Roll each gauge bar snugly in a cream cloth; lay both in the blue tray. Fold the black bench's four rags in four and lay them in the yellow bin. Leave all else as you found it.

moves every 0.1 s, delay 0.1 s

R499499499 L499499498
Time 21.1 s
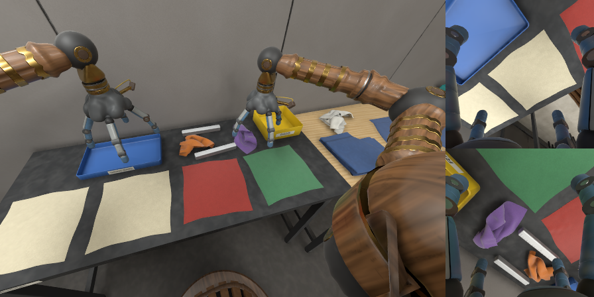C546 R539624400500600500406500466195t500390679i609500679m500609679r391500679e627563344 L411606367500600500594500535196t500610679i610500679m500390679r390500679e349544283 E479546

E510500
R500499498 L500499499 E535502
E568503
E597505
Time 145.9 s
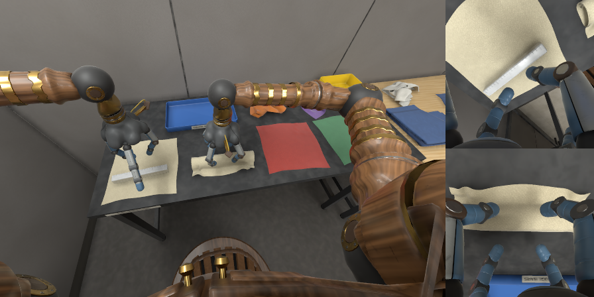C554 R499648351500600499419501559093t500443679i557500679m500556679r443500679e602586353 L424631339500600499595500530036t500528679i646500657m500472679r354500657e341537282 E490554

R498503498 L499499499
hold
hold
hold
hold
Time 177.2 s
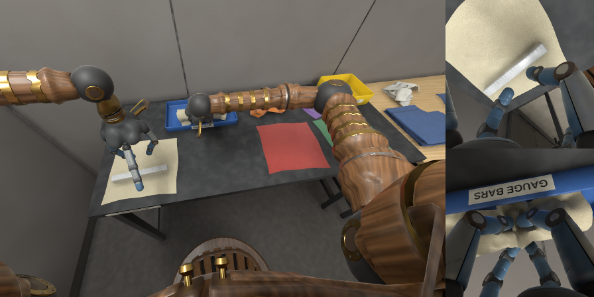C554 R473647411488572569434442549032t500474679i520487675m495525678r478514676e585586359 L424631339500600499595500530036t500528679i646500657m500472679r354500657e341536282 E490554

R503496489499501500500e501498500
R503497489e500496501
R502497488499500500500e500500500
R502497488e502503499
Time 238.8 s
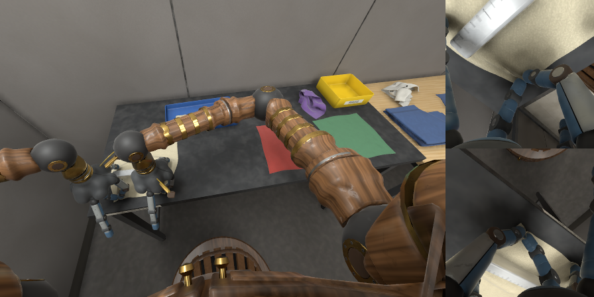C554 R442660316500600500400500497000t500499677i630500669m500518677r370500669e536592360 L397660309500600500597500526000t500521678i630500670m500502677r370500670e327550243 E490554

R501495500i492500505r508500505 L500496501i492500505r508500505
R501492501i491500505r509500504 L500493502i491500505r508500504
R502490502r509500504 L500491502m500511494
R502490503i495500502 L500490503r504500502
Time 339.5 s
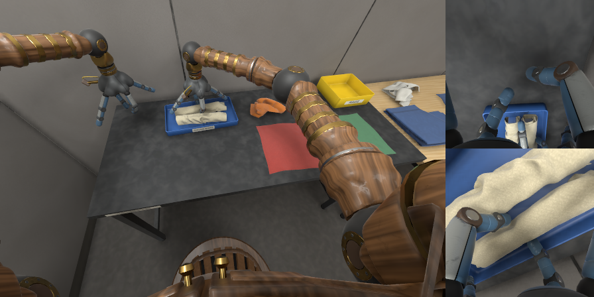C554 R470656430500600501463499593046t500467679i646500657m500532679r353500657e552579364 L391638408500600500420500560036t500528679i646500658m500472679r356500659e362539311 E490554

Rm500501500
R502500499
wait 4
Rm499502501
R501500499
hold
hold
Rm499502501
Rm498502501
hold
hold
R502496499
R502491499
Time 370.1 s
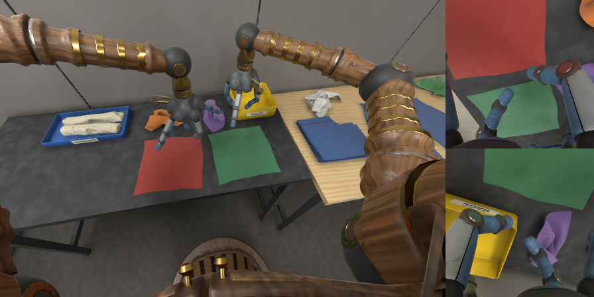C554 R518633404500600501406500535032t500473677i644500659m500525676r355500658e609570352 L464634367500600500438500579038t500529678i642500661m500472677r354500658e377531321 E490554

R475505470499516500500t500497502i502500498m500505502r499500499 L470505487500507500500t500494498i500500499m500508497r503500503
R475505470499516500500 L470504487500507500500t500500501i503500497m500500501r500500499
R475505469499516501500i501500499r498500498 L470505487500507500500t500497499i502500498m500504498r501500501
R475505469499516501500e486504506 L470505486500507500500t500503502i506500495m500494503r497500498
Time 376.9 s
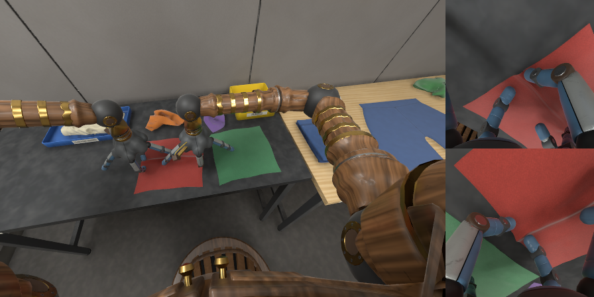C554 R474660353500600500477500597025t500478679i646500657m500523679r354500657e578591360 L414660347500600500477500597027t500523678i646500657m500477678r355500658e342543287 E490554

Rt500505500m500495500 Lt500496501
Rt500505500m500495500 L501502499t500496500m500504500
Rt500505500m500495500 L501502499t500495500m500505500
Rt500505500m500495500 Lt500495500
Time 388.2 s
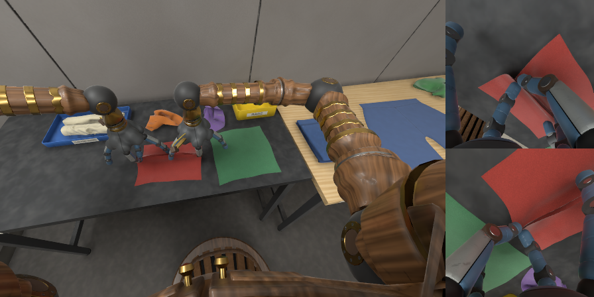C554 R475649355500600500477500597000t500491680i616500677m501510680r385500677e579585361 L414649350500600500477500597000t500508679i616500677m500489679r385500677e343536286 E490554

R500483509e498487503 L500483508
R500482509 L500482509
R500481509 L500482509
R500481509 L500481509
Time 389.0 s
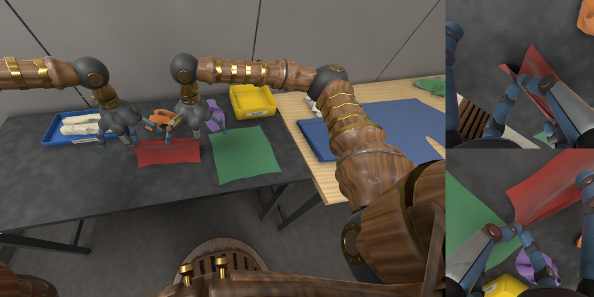C554 R474634363500600500477500597000t500491680i616500677m501510680r385500677e578576363 L413633358500600500477500597000t500508679i616500677m500489679r385500677e345529286 E490554

R501484507 L501485508e501502505
R501487506 L501487506e498508504
R501491504 L500491504e498511504
R501494502 L500494503e498512504
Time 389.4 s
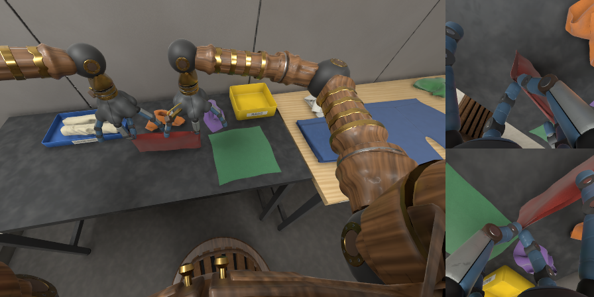C554 R474628367500600500477500597000t500491680i616500677m501510680r385500677e577573363 L412628361500600500477500597000t500508679i616500677m500489679r385500677e346530286 E490554

R501496501 L501496501
hold
hold
hold
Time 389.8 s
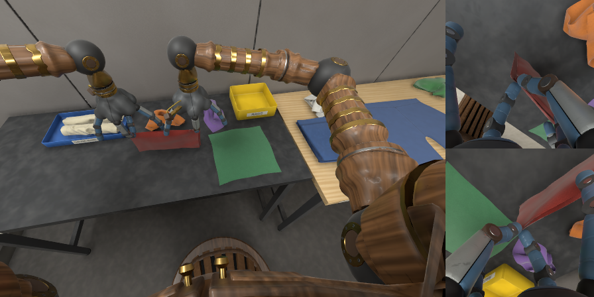C554 R474627367500600500477500597000t500491680i616500677m501510680r385500677e577572363 L412627362500600499477500597000t500508679i616500677m500489679r385500677e345532286 E490554

hold
hold
hold
hold
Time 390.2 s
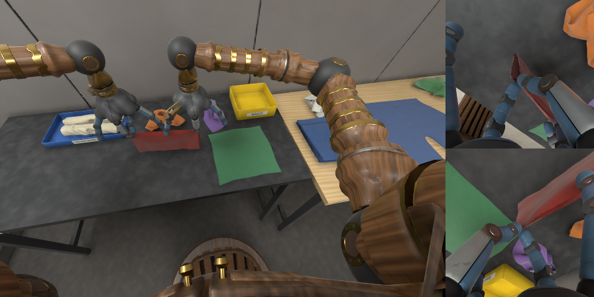C554 R474627368500600500477500597000t500491680i616500677m501510680r385500677e577572363 L412627362500600499477500597000t500508679i616500677m500489679r385500677e345532286 E490554

hold
hold
hold
hold
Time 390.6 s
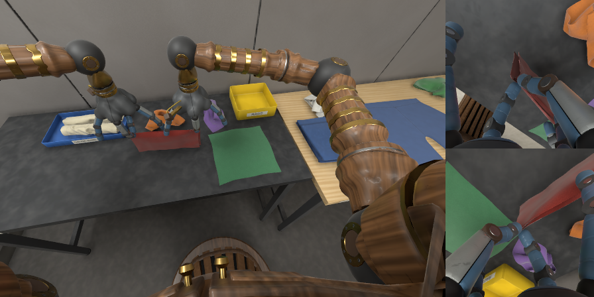C554 R474627368500600500477500597000t500491680i616500677m501510680r385500677e577572363 L412627362500600499477500597000t500508679i616500677m500489679r385500677e345532286 E490554

hold
hold
hold
hold
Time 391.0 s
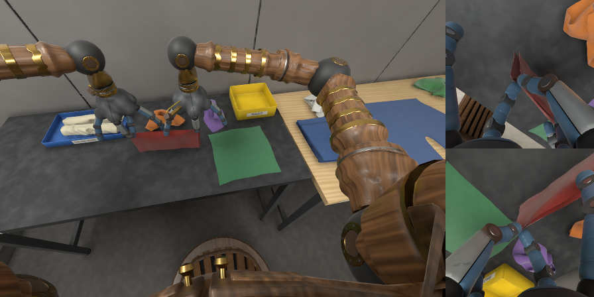C554 R474627368500600500477500597000t500491680i616500677m501510680r385500677e577572363 L412627362500600499477500597000t500508679i616500677m500489679r385500677e345532286 E490554

hold
hold
hold
hold
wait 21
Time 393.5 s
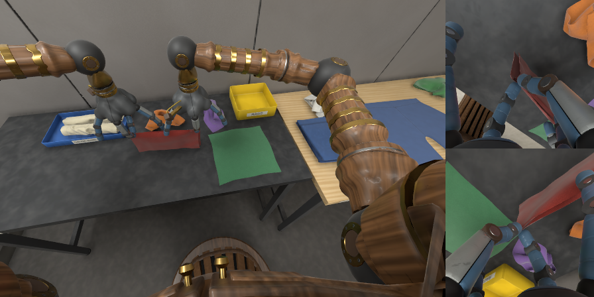C554 R474627368500600500477500597000t500491680i616500677m501510680r385500677e577572363 L412627362500600499477500597000t500508679i616500677m500489679r385500677e345532286 E490554

hold
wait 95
R501502497 L501501497
R502505495501500500500 L501504495501500500500
R502507492 L502507492
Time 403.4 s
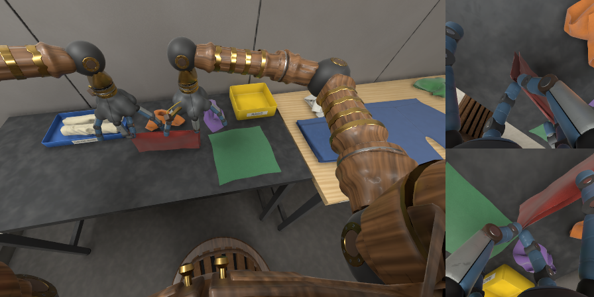C554 R474628367500600500477500597000t500492680i616500677m501510680r385500677e577572363 L412627361500600500477500597000t500508679i616500677m500489679r385500677e345532286 E490554

R502509490501500500500 L502509490501500500500
R502510489502500500500e503505499 L502510489502500500500
R503511488503500500500e502504499 L503511487503500500500
R503511486503500500500e502503500 L502510486503500501500
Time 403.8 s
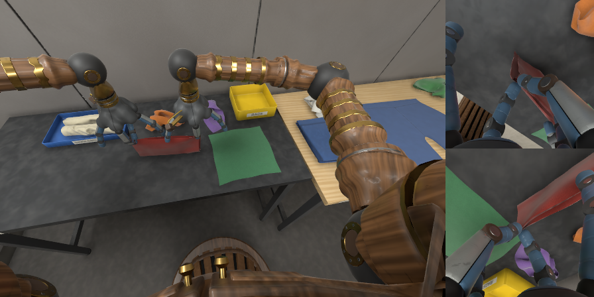C554 R474633363500600503477497597000t500492680i616500677m501510680r385500677e577575363 L413633357500600502477498597000t500508679i616500677m500489679r385500677e343534284 E490554

R502510485503500501500e501505500 L502510486503500501500
R502509486503500501500 L502509486503500500500
R503509486503500500500 L503509486503500500500
R503510486502500500500 L503509486503500500500
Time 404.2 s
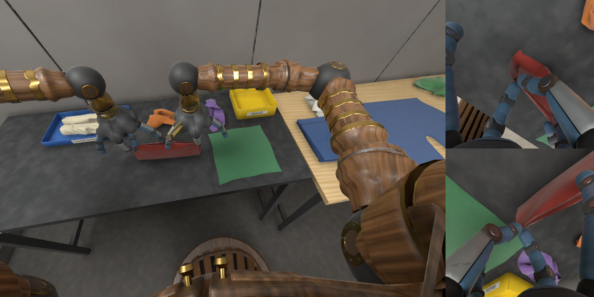C554 R475637357500600508477492597000t500492680i616500677m501510680r385500677e578575363 L413637351499600507477493597000t500508679i616500677m500489679r385500677e340534279 E490554

R502510486502500501500 L502509486503500500500
R503510486503500501500 L502510485503500500500
R503509486503500500500 L503510485503500501500
R502509485503500500500 L503509486503500501500
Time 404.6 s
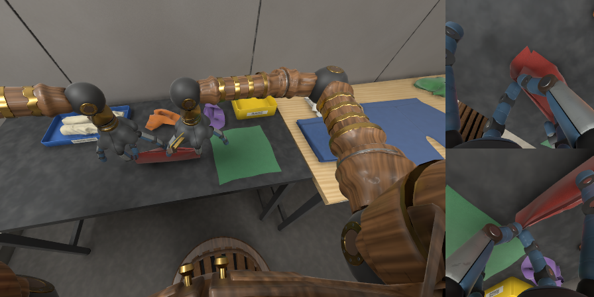C554 R475641352499599512477488597000t500492680i616500677m501510680r385500677e578578362 L414641346499599511477489597000t500508679i616500677m500489679r385500677e339536276 E490554

R502510486503500500500 L502509486503500500500
R502510486503500500500 L502509485502500500500
R503510485502500500500 L503509485502500500500
R503510486502500501500e498503499 L503509486503500501500
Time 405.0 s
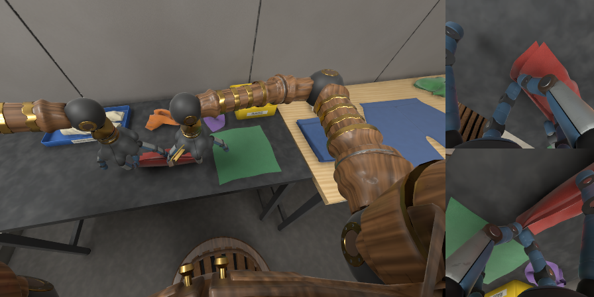C554 R476646345499599517477484596000t500492680i616500677m501510680r385500677e576581362 L415646339498599516477484596000t500508679i616500677m500489679r385500677e336538272 E490554

R503510486503500501500 L502510486503500501500
R503509486503500500500 L503510486503500500500
R502510485503499500500 L503510486503500500500
R502509486503500501500 L502509486503500501500
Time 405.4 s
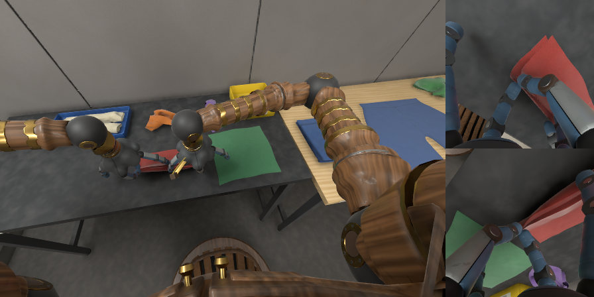C554 R476651340499598521477480595000t500492680i616500677m501510680r385500677e575583362 L415651334498598520477480595000t500508679i616500677m500489679r385500677e335542270 E490554

R503509486503500501500 L502509486503500501500
R503508488 L502507488503500500500
R502507490502500500500 L502506489502500500500
R501505492 L501505492
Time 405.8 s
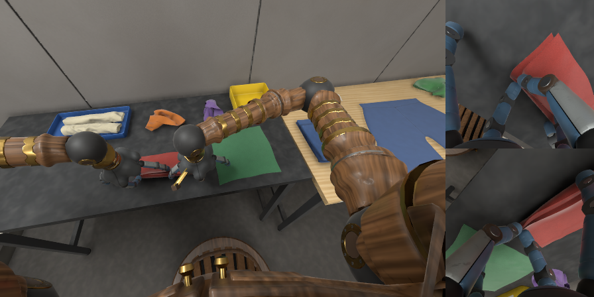C554 R477655335498597524477476594000t500492680i616500677m501510680r385500677e573586362 L415655329498597524477476594000t500508679i616500677m500489679r385500677e333546267 E490554

R501503495501500500500 L501503495
R502501497 L502501498
hold
L501499499
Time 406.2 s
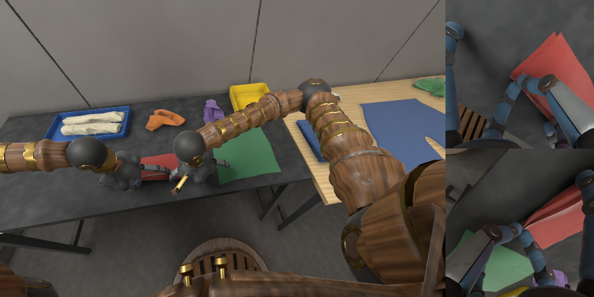C554 R477656333498597526477474594000t500492680i616500677m501510680r385500677e571587362 L416656328497597525477476594000t500508679i616500677m500489679r385500677e332548267 E490554

L500499499501500500500
hold
hold
hold
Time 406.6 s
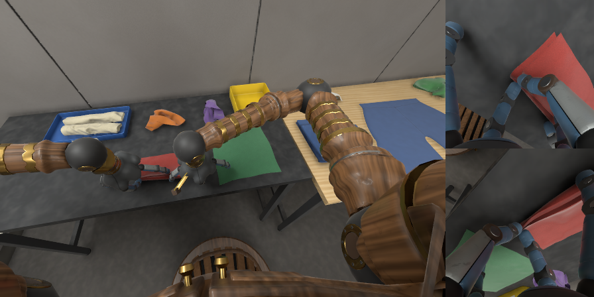C554 R477656333498597526477475594000t500492680i616500677m501510680r385500677e571587362 L416656328498597525477475594000t500508679i616500677m500489679r385500677e332548266 E490554

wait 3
R501499498t500516490i501500499m499477485r499500500 L501499499t500486491i501500500m500521486r499500499
Rt500504495i510500495m499490491r489500495 Lt500496495i510500495m500510492r489500495
R501498498t500488498i523500486m499510497r480500489 L501498499t500515501i520500489m500492498r479500489
R501498498t500478500i522500486m499522500r479500487 Lt500519501m500482500r478500486
R501498498t500478501i519500486m499523501r484500489 Lt500520501i519500487m500479502r480500485
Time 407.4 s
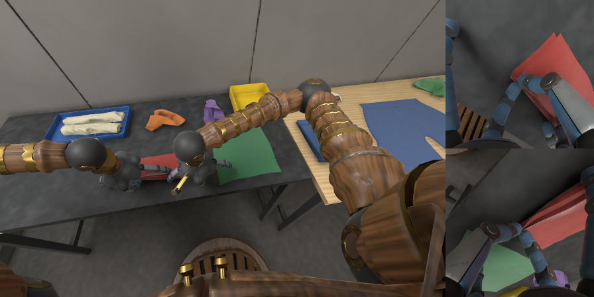C554 R477656333498597526477475594007t500486677i631500669m500513676r370500670e571587362 L416656328498597525477475594008t500515678i630500670m500488676r369500669e332548266 E490554

R501498498i512500491m500515502r488500490 L501499498t500510500i513500489m500486502r489500491
Rr492500493 Lr490500491
Rm500501500 Li504500496r496500496
hold
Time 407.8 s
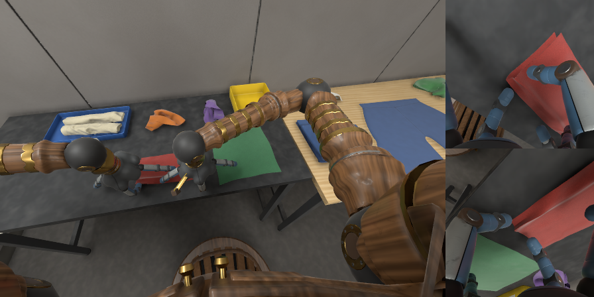C554 R477656332498597526477475594044t500468679i646500658m500532679r356500660e571587362 L416656327498597525477475594040t500530679i644500659m500470679r355500659e332548265 E490554

hold
R502492498 L501495500499500500500
R502483498e500489502 L501492501
R501479501500497500500e500484502
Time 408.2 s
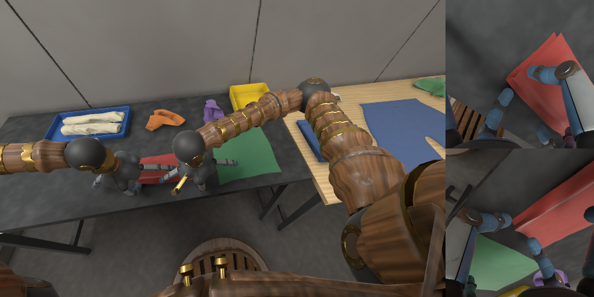C554 R477654332498597526477475594044t500468679i646500657m500532678r354500658e571586362 L416655327498597525477475594041t500530679i646500657m500470679r355500658e332547265 E490554

R501480503499495499500e504486502 L501498499
R501487502
hold
hold
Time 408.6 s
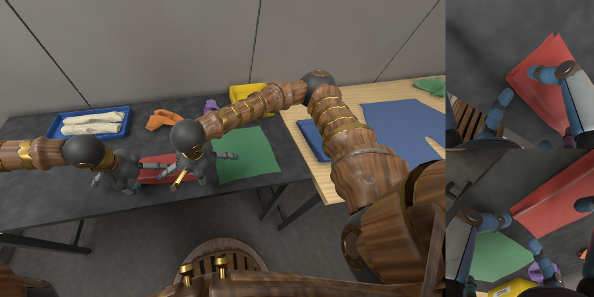C554 R477647333497597525473476593044t500468679i646500657m500532678r354500658e571581363 L415654328498597524477476594041t500530679i646500657m500470679r354500658e332546265 E490554

hold
R501495500498501500500 L501497500498500500500
R501490501494502500500 L501494500497500500500
R501487504491502500500 L501491501495500500500
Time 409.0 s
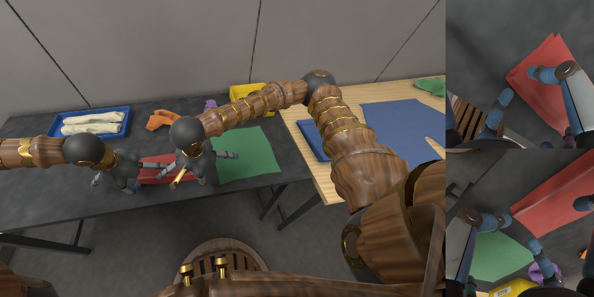C554 R477645333498597522474478594044t500468679i646500657m500532678r354500658e572581363 L415653328498597523477477595041t500530679i646500657m500470679r354500658e332546266 E490554

R502485505490502499500 L501490501493500500500
R502487506493496499500 L501489501493500499500
R502491506497489499500 L499488502493500499500e507484507
R503494507499486499500 L497488503493501499500
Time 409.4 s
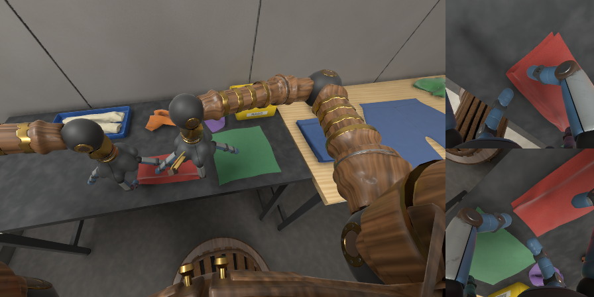C554 R478640335498599510470490595044t500468679i646500657m500532678r354500658e575581363 L415649328499599513477487596041t500530679i646500657m500470679r354500658e334540268 E490554

R503495508499485499500e510493500 L494488504494501499500
R503495509499485499500 L489489505497501500500
R503495509499485499500 L485490507498501500500
R503495509499485499500 L483492507
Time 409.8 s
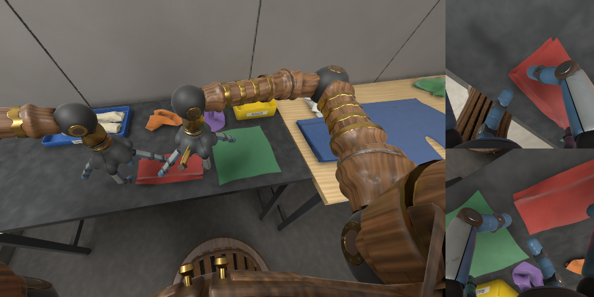C554 R478638339498600508449492585044t500468679i646500657m500532678r354500658e579577362 L411644330499600506478494597041t500530679i646500657m500470679r354500658e336534267 E490554

R503495509499486499500 L483492507499501500500
R503495509499486499500 L484492507
R503495509499485500500 L484492507499501501500
R503495509499485500500e507495499 L484491507
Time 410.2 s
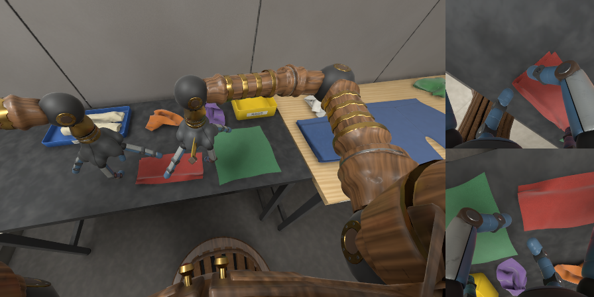C554 R479636343498600506430495571044t500468679i646500657m500532678r354500658e582576362 L403641334500600504479496598041t500530679i646500657m500470679r354500658e335532263 E490554

R504495509499486499500 L484491508499501500500
R503495508499486499500 L483492507499501500500
R503495508499486499500 L483492507
R503495509500486499500 L484491507499501500500
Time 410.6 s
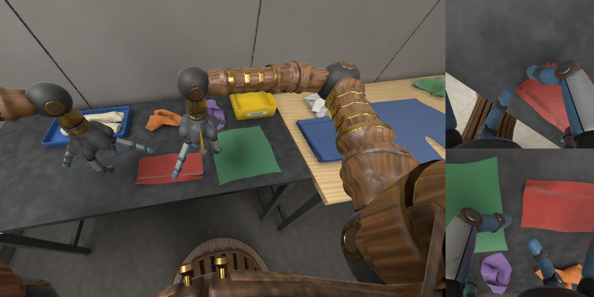C554 R480634347498600503416497554044t500468679i646500657m500532678r354500658e584574362 L395638337500600503481497598041t500530679i646500657m500470679r354500658e334531259 E490554

R503495509500485499500 L484491507
R503495509499485499500 L484491507499501501500
R503495509499486499500 L484492507499501501500
R503496507499488499500e501496500 L487493506
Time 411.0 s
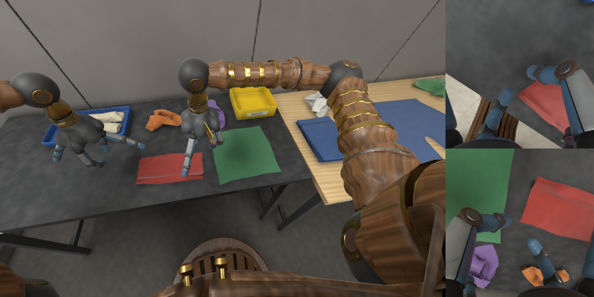C554 R481632352499600501405499530044t500468679i646500657m500532678r354500658e585573361 L387634341500600501483499599041t500530679i646500657m500470679r354500658e334530257 E490554

R503497505499490500500e501494500 L489494504
R502497504500493500500e500498500 L492495503500501500500
R502497502500495500500e499501500 L495496502
R501498501
